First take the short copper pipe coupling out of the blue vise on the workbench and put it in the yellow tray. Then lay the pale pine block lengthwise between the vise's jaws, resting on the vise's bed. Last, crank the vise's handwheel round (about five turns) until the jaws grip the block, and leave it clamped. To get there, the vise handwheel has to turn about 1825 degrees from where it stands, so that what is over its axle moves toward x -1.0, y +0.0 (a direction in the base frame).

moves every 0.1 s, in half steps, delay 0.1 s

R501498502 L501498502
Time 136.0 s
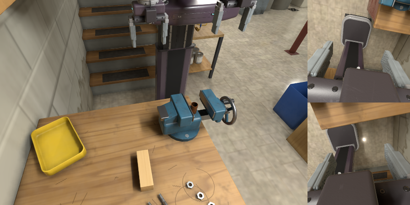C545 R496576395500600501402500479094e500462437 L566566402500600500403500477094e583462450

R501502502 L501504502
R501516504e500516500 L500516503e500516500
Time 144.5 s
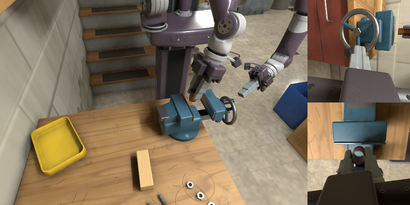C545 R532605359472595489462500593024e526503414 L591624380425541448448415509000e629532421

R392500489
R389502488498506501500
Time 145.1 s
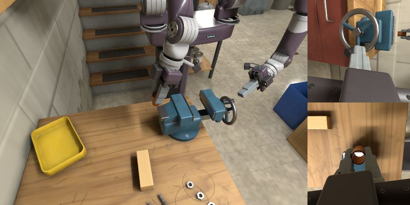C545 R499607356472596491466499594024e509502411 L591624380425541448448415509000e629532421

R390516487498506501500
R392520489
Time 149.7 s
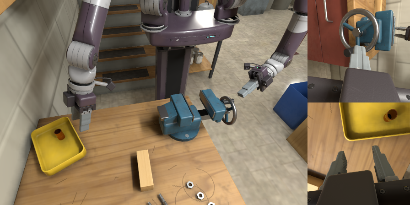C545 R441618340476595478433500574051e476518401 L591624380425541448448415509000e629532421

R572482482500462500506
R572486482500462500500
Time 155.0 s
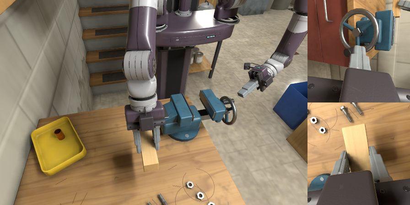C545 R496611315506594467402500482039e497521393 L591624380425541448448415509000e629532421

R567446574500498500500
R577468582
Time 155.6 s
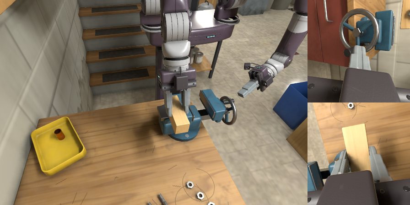C545 R519602338507594466402499480039e508502410 L591624380425541448448415509000e629532421

R578500586503498500500
R574502581
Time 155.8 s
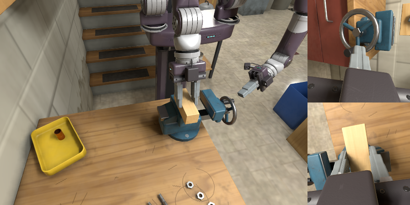C545 R527601347506594466402499480039e512499415 L591624380425541448448415509000e629532421

R561504566502498499500
R542504548
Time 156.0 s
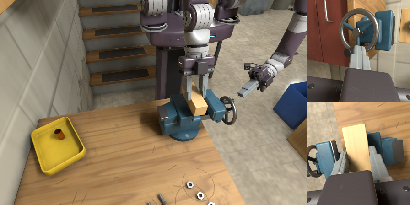C545 R535602355506594466402499479039e515496420 L591624380425541448448415509000e629532421

R522502526e512496505
Re506496498
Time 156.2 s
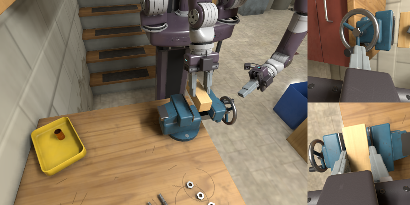C545 R538602358507594466402499479039e517496422 L591624380425541448448415509000e629532421

hold
hold
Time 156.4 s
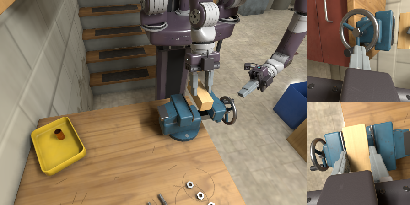C545 R539602359507594467402500479039e518495422 L591624380425541448448415509000e629532421

R500518503
R501538502501500502500
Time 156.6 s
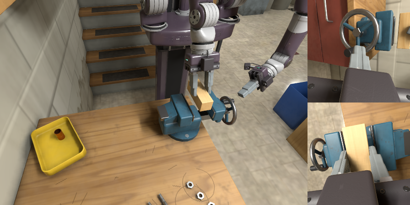C545 R539603359507594467402500479039e518495422 L591624380425541448448415509000e629532421

R503550500
R502550499
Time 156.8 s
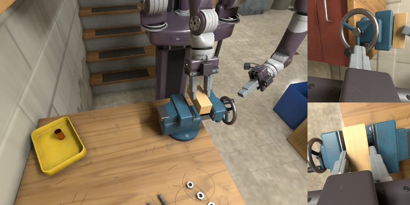C545 R540608359507594468402499479039e519498420 L591624380425541448448415509000e629532421

R500546500
R498538501
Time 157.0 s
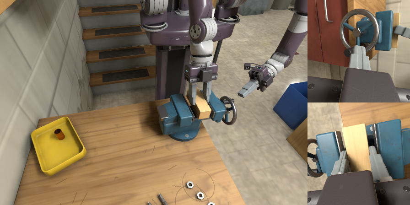C545 R540614359506594468402499479039e521501417 L591624380425541448448415508000e629532421

R498530504
R498520504
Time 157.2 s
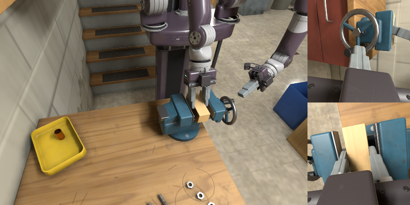C545 R540618359507594468402500478039e521504415 L591624380425541448448415509000e629532421

R498510501
hold
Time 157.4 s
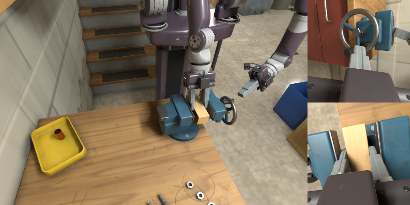C545 R540619359507594467402500478039e522506414 L591623380425541448448415509000e629532421

hold
hold
R498502501498500501510
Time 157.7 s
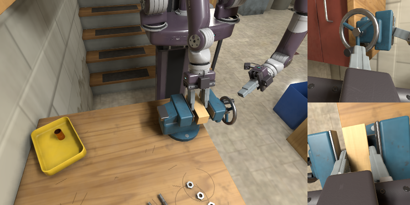C545 R540619359507594468402500478039e522506414 L591624380425541448448415509000e629532421

R498500501498500501506
R498496501500500500500
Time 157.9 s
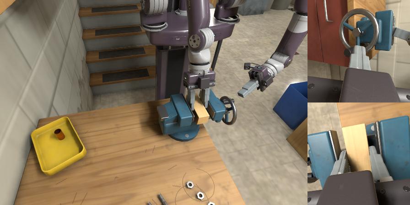C545 R540620359507594467402499478049e522506414 L591624380425541448448415509000e629532421

R498492501
R498474501
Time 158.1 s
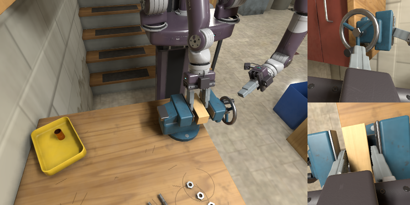C545 R540620359507594467402499478045e522506414 L591624380425541448448415509000e629532421

R497452505
R485432510
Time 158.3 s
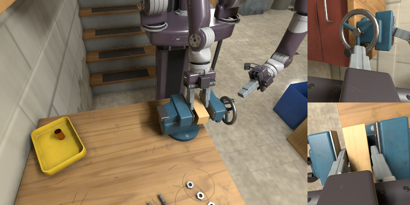C545 R540618359507594468402499478045e521504415 L591624380425541448448415508000e629532421

R469424519
R447432531
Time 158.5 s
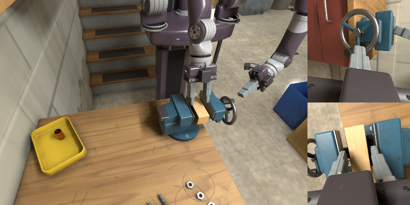C545 R539611359507594467402499478045e520500418 L591624380425541448448415509000e629532421

R429446538
R422456542
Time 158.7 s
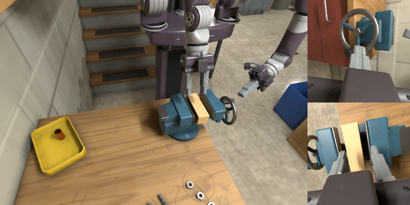C545 R534603362507594467402499478045e516494423 L591624380425541448448415509000e629532421

R424464540
R438472533
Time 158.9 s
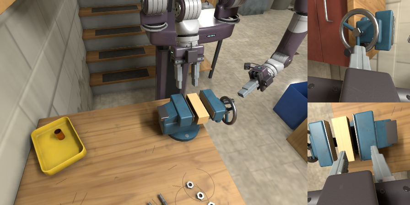C545 R526599366507594467402500478045e511490429 L591624380425541448448415509000e629532421

R456480525
R475490514
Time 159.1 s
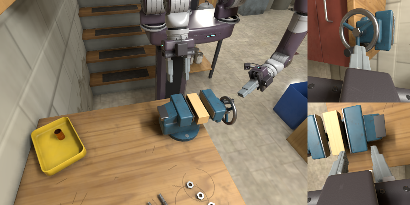C545 R520595370507594467402500478045e507487434 L591623380425541448448415509000e629532421

R491496505
hold
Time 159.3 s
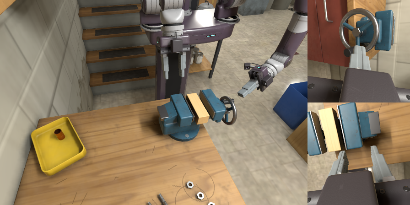C545 R517594371507594467402500478045e506486436 L591623380425541448448415509000e629532421

hold
hold
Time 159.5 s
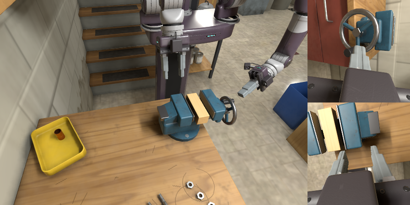C545 R517594371507594467402499478045e506486436 L591624380425541448448415509000e629532421

hold
L478502496
